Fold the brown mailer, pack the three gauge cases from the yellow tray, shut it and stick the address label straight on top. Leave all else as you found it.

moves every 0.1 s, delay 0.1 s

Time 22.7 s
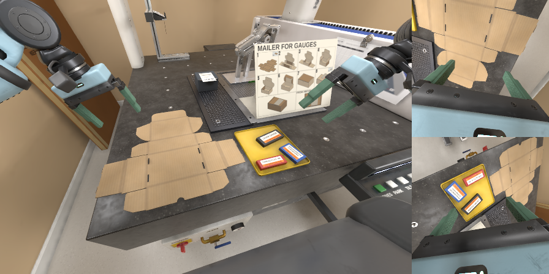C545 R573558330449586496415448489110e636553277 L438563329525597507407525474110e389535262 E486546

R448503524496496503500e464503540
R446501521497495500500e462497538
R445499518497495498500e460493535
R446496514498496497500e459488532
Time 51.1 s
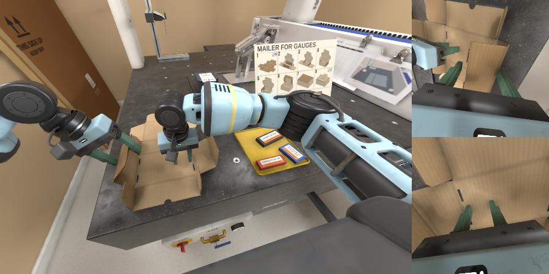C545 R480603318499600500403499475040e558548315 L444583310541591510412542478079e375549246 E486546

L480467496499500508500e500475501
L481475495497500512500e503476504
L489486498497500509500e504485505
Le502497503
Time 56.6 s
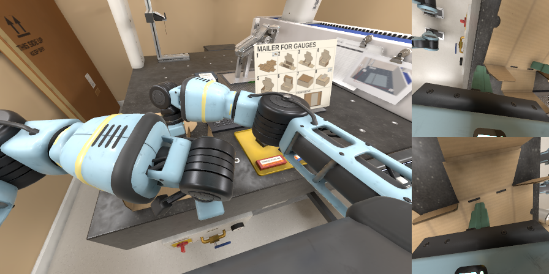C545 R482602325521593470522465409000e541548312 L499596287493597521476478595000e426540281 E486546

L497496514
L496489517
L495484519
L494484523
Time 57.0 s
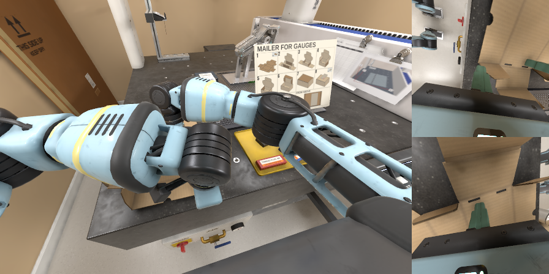C545 R482602326521593470522466409000e541548312 L498592291493598521477478595000e425539281 E486546

L493487526
L493493527501500500500
L493498522
L497503499503500500500
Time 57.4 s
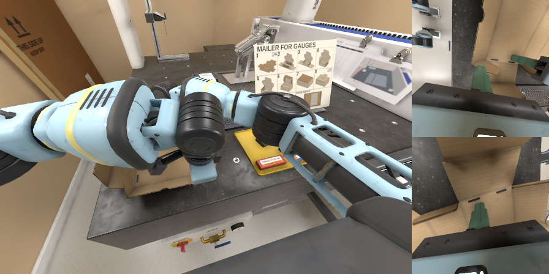C545 R482602326521593470522466409000e541548312 L495587301493597521477478595000e423536280 E486546

L499508476504500501500e499496499
L491514468505500502500e493498498
L482516472506499502530e487504497
L480516484507499502500e486507497
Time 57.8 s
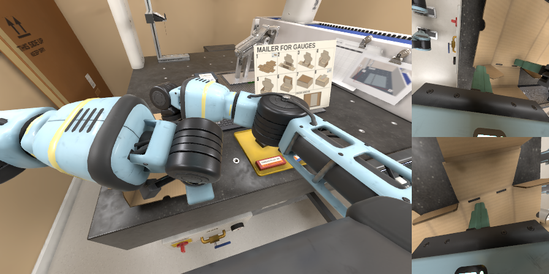C545 R482603326521593470522466409000e541548311 L493591291491596528477471593000e421535280 E486546

L483513499506500502540e488504497
L488512514504500501529e489504497
L491510523503500501500e490502497
L493503524
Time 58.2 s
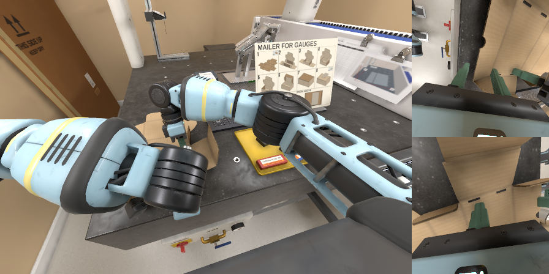C545 R482601325521593470522466409000e542548311 L486595292490593535477463590050e416536278 E486546

L495497519
R500507500 L495491518
L495488519501500500489
L496489516
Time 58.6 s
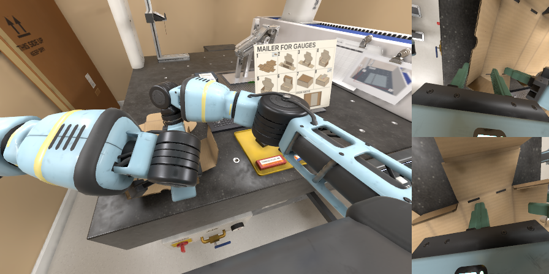C545 R482602326521593470522466408000e541548312 L484594299489593535478463590049e413536277 E486546

L497491514501500498488
L498495509498503490500
L499498505497506480490
L499501501501509474500
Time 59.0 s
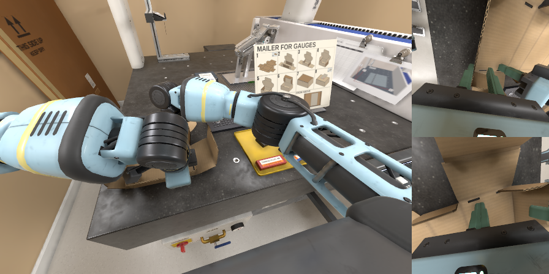C545 R481602326521593470522466409000e541548311 L483591303500594534477467592023e409536275 E486546

L499503498507510472488
L500505496510510473500
L500506496510508476493e460532462
L500505497507505485500e477519475
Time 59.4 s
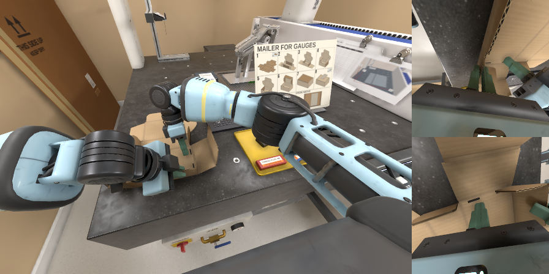C545 R482602326521593470522466408000e541548312 L484592301541583539478468592004e389550262 E486546

L499504501
L499505502
hold
hold
R500497501499500499530
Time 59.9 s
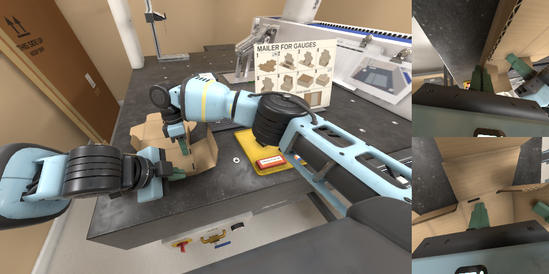C545 R481602326521593471522466408000e541548312 L484592300548577541478465591002e384554256 E486546

R499486503499500500540 L499505503498500498500
R495475510501500502540 L498504505490500496500
R492468514502500504540 L498504508481500495500
R493466518503501505540 L497504510476499493500
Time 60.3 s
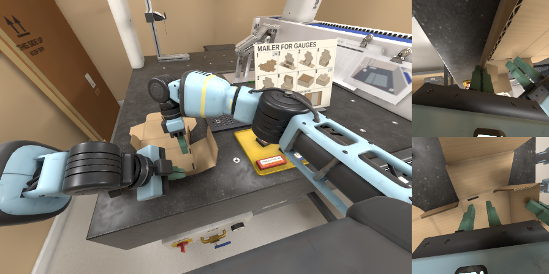C545 R481596327520593470522466408034e540545311 L484591301549578537477470593002e384553256 E486546

R498470522503501506540 L498505510477499493500
R507480527503501506540e505484502 L499505507485499496500
R515493528503500505533
R514512519503500505500
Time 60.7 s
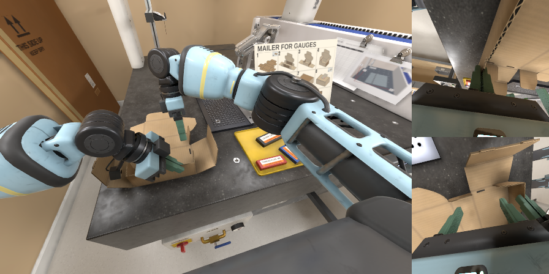C545 R480584336512596474523472407091e540538311 L483591304556582514476500597002e386553258 E486546

R507526508502501505500
R502523503
R500510501501500501500
R500503501
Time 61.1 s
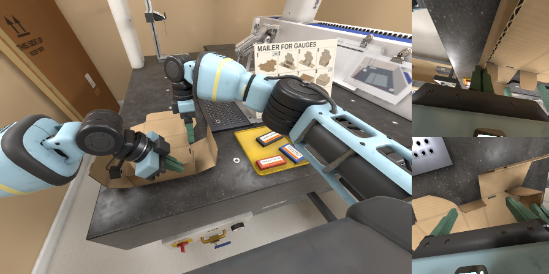C545 R484591341505597477524476406110e547541313 L483591304556582513476500597002e386553258 E486546

hold
hold
hold
hold
R500502496
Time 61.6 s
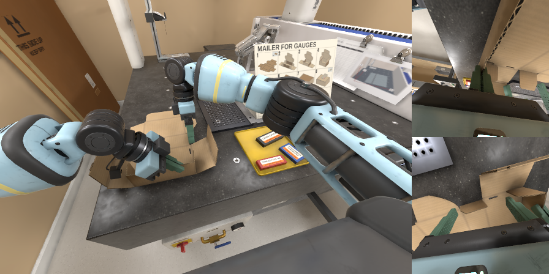C545 R484592342505597478525477406110e547542313 L483591305556582514476500597002e386553258 E486546

R500502492
R501497492
R502490492
R503486488500500500500
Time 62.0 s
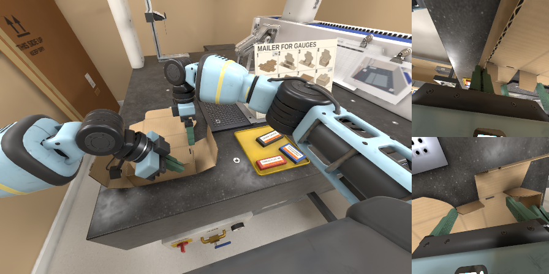C545 R484591339505598478525478406110e549542314 L483591304556582514476500597002e386553258 E486546

R503487484501500500500
R504490481502499501500e515493503
R505492480502499501495
R505497480503500501500
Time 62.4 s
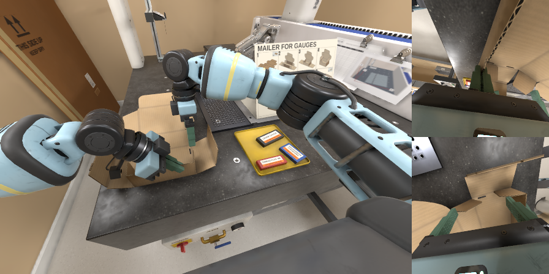C545 R486585333503598483525482405110e555539314 L483591304556582513476501597002e386553258 E486546

R504502482504500501486
R504506484505500501500
R503510486505500501478
R504513485505500501500
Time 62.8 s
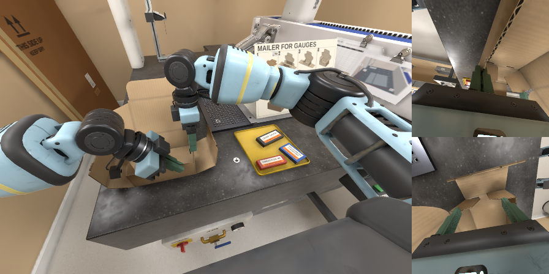C545 R488584326500600493525493403085e563538315 L483591305556582514476500597002e386553258 E486546

R504515485505499501476
R503514490503499500500
R501509496
R500509497498500499500
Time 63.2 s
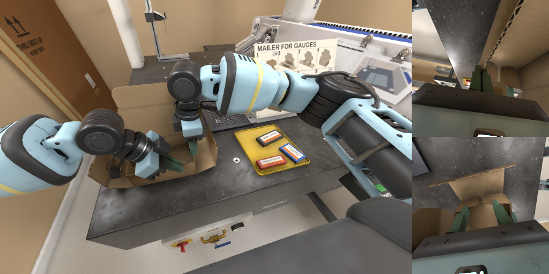C545 R489587322498600501525501403053e567539315 L483591305556582514476500597002e386553258 E486546

hold
hold
hold
L500504500499500499518
L500503500499500499526
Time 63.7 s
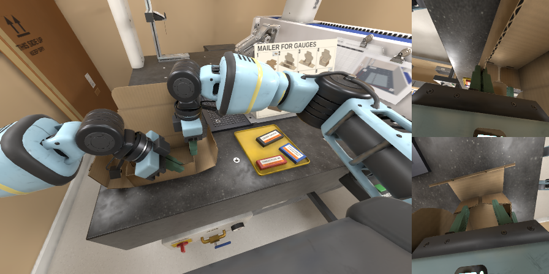C545 R489587322498600500525501403053e567539315 L483591305556582514476500597002e386553258 E486546

L499497500
L496489499
L488480497e492486493
L481473493499498500500
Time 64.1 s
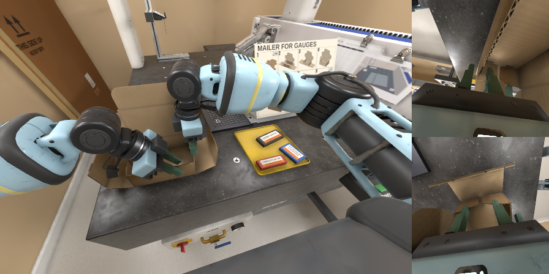C545 R489587322499600500525500403053e567539315 L481589304556582513476501597028e385552258 E486546

L474476484496490497500
L470484476493481494504
L466490474491477492500
L464493476491477491500
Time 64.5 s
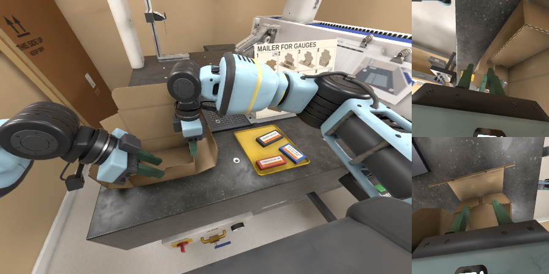C545 R489587322499600500525500403053e567539315 L470580296558579519457509590032e376548247 E486546

L462496481491478490500
L460498484490478489504
L459500487490478488500
L458501489490479488500
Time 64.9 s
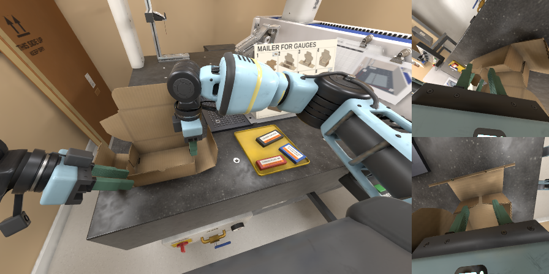C545 R489587322499600500525500403053e567539315 L453578288562573529433530568036e364548223 E486546

L457501490490479488500
L457501492489480487504
L457502495489480486500
L457503500490481485500
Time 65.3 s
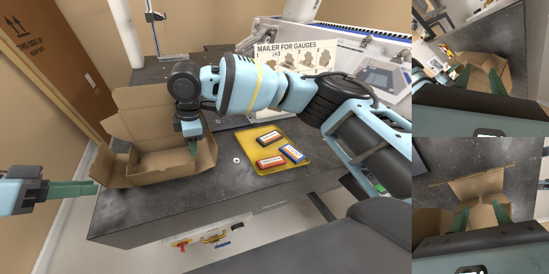C545 R489587322499600500525500403053e567539315 L434578284565566538424552539040e361546198 E486546

L459505509490481485500
L463507520489482485504
L469508529488483484500
L475508535489484483500
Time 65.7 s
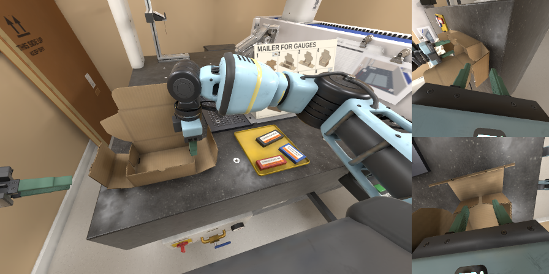C545 R489587322499600500525500403053e567539315 L417581289567558547432573508044e362544188 E486546

L482510538491486486500
L490512539494490490504e499510531
L504514538497495495500e501510536
L517516535e503511537
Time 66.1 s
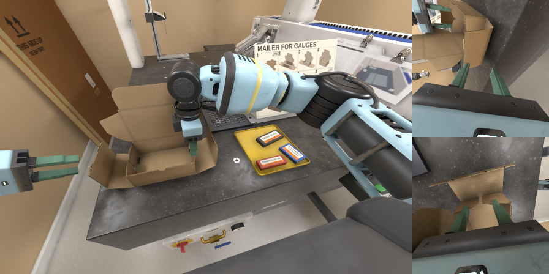C545 R489587322499600500525500403053e567539315 L411585305568551552447584487048e361548198 E486546

L529520524e504511531
L536519514e504509524
L535507508501500499500
L532493507501500497500
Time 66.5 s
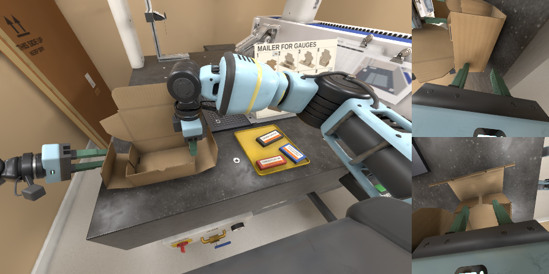C545 R489587322499600500525500403053e567539315 L424593314568551553448584487048e363553212 E486546

L528484506
R501509498 L526481506500500500500
L525485506499499505500
L525493506499497510500e504480521
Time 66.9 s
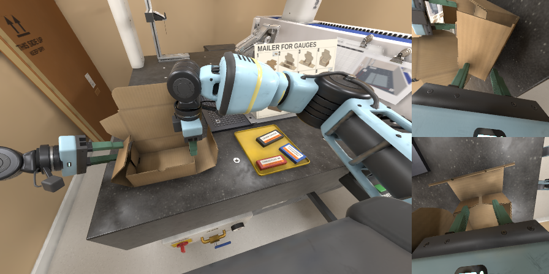C545 R489587322499600500525500403053e567539315 L436586317569549553449585487049e364552218 E486546

L520501504500495515500e504474520
L514506502500495520500
L510509501499494524500
L507512501500493532500
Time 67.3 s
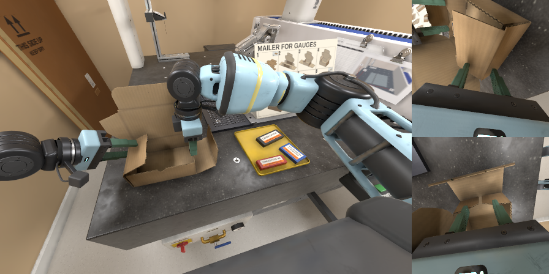C545 R489587322499600499525500403053e567539315 L443586319550565557430569483049e366543227 E486546

L505514501501493538500
L503513502502494539500
L500513501502496536497e532485546
L495515500503497529500e526491534
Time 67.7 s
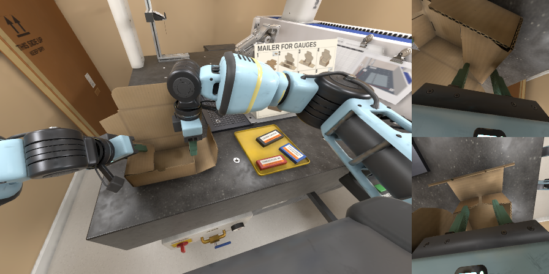C545 R489587322498600499525500403053e567539315 L445591319506578562406525477048e374536244 E486546

L492516499504498521490e517498521
L493514498502499513488e511503513
Re501500500 L495509499501500507496
L493505498500500504500
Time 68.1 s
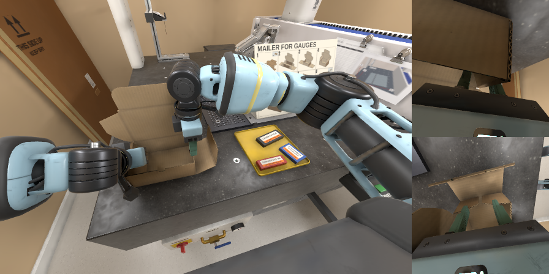C545 R489586321498600499525500403053e567538315 L443595319484573566403501476032e382533255 E486546

L492500498500500501476
L493501499499499500500
L493501500
hold
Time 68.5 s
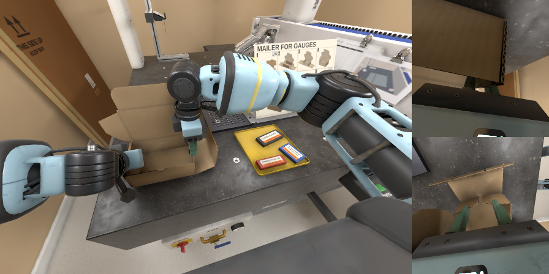C545 R489587322498600499525500403053e567538315 L441595318484573567403501475012e381534254 E486546

hold
hold
L499508500
L500513499
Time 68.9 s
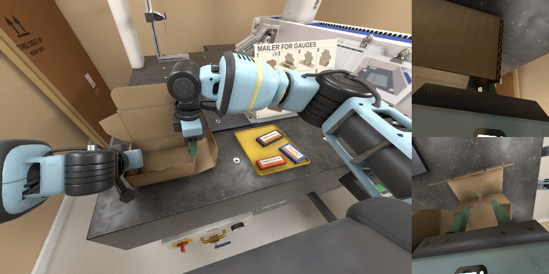C545 R489587322498600499525500403053e567538315 L440595318483573567403499476009e381534254 E486546

L500518499
L500521499
L499521499
L499521500
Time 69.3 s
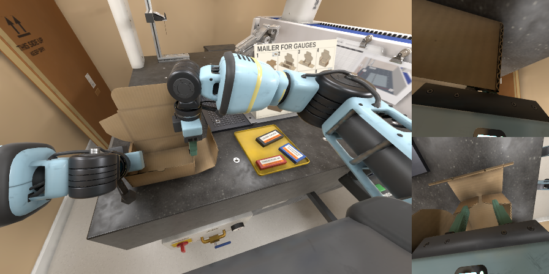C545 R489587322498600500525500403053e567538316 L440597318483572567403499476010e381536254 E486546

L499521500
hold
L499520500
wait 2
R501497499499500500500 L499511500
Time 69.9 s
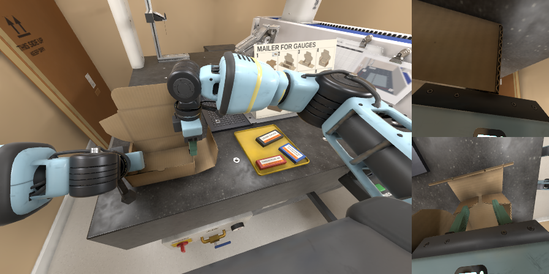C545 R489587322498600500525500403053e567538316 L440598318483573566403499476009e381536254 E486546

R502486496498500500500 L499504500
R507477491499503502500 L499503500
R513476484500508505497
R521480485500519511500
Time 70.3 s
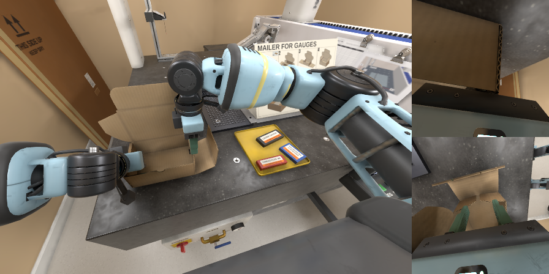C545 R490581319497600498523498403053e569536315 L441597317483574565403499476009e381536253 E486546

R527484490499530517500 L500504501
R532490497496535521500
R534496503493536522500
R534500508490535523500e570517469
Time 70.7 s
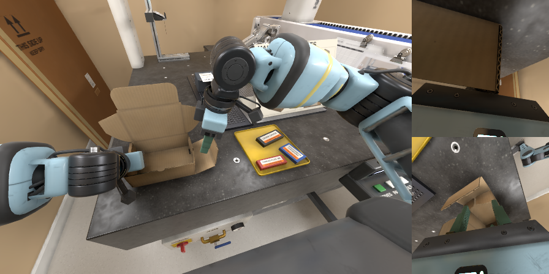C545 R501574315474597502485498401050e591538311 L440598318483574565403499476009e381536254 E486546

R533502510488533523500
R531505514486531523500
R527510518483530523500
R518515523481529524500
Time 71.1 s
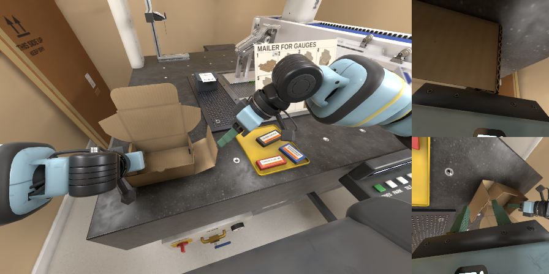C545 R516575319445583506444469423050e619546296 L440598318483574565403499476009e381536254 E486546

R507518526479527525497
R497521526477524525500
R488522524477521524500
R479520518484514517500e491516507
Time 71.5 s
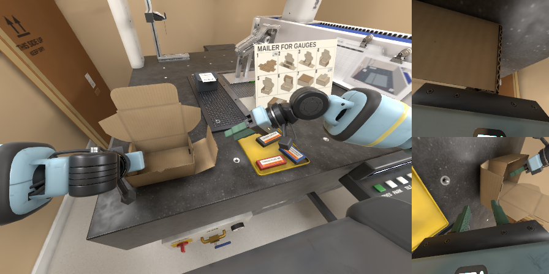C545 R520582330422561510440428466047e630553285 L440598318483574565403499476009e381536254 E486546

R471518511492507509500
R465520502497503503500
R463521494499501501500
R465510492499500502500
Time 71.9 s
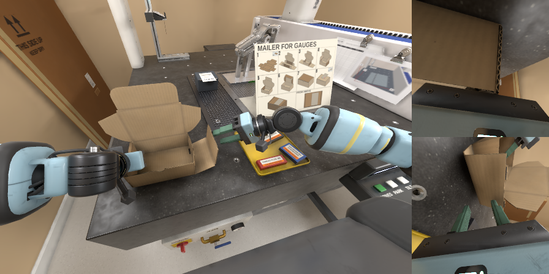C545 R508590334414549512449415487047e624560290 L441597318483574565403499476009e381536254 E486546

R469496492499500503500
R473484493
R474479494e483491515
R475483494502501496500
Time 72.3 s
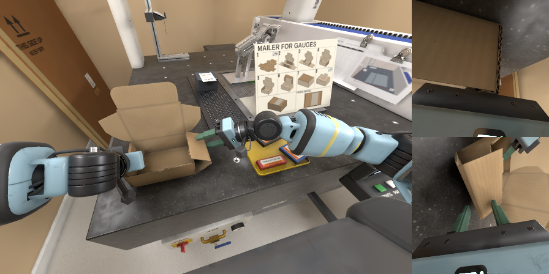C545 R494589331412547512452413488047e615562296 L440597318482574565403499475009e381536254 E486546

R475492494505503490500
R479501495509506482500
R484507496513508475500
R490511498517508469500
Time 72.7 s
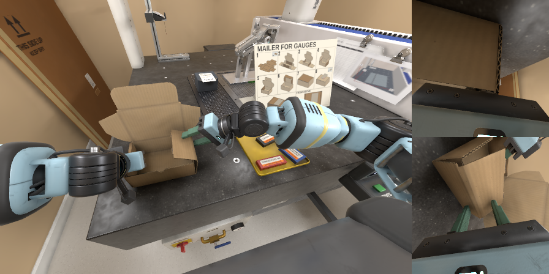C545 R484585328421558519439422484048e604558305 L440598318482574565403499475009e381536254 E486546

R493512499520507465500e442475524
R495514500520506465500e437475519
R498514501519504469500e443478512
R503515502517503476497
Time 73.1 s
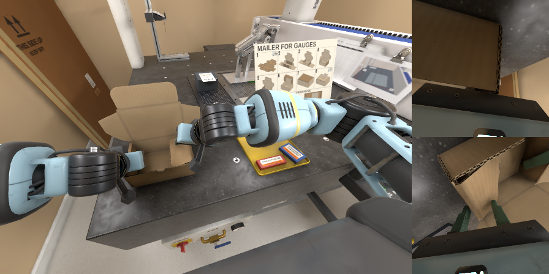C545 R481589327458578547409466476048e581548314 L440598318482574565403499475009e381536254 E486546

R507516502514502482486
R507513502509501489500
R504509502504500494500
R506504502
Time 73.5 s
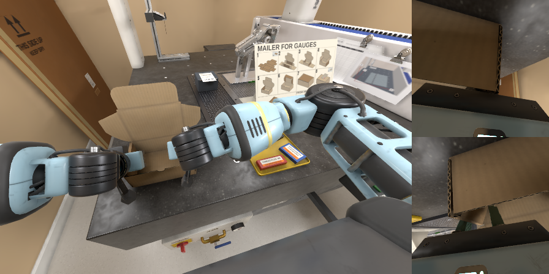C545 R483595328480574564403496474034e568545315 L440597318482574565403499475009e381536254 E486546

R508501502500500499474
R507499502
hold
hold
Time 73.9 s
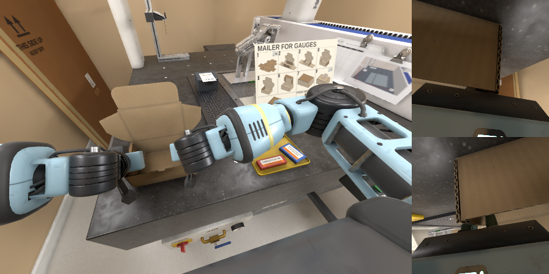C545 R485595328481573565403498474011e570545315 L441597318483574565403499475009e381536254 E486546

hold
hold
R500507500
R500512500
R500516500
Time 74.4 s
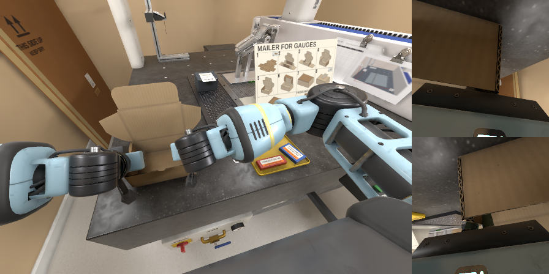C545 R486595328482573565403499474009e570545315 L441598318483574565403499475009e381536254 E486546

R500520500
R500522500
R500521501
R500521501
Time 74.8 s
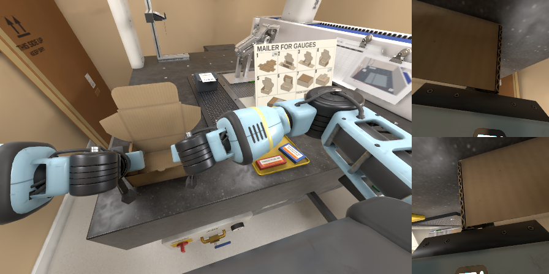C545 R486597329482573566403499474010e569547316 L441598318483574565403499475009e381536254 E486546

hold
hold
hold
R500512501501500500512e498502500 L499504501501499501512
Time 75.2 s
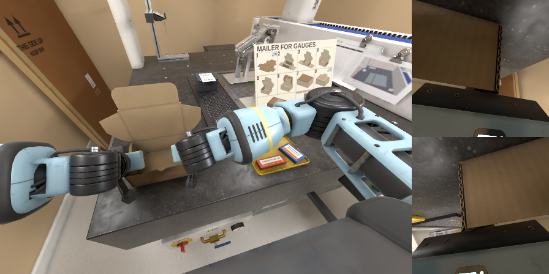C545 R486597329482574565403499474009e569547316 L440598318483574565403499475009e381536254 E486546

R500505501501500500515 L499504501501499501515
R500500501 L499502501
R500496502502500500500 L500498500501500500500
R500491500499500500500 L500492499498500500500e500491499
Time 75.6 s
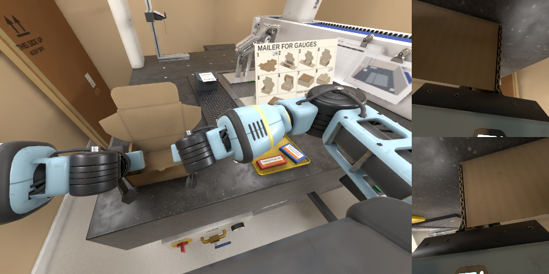C545 R486597328482575564403499474024e570545315 L441597318482574565403498475024e382536254 E486546

R500484497495500499500 L500485497495501499500e501484498
R502477492491497495500 L502477493489504500500
R503472488486493491500 L503472487483507501500
R503472486484490490500 L505472485481509501500
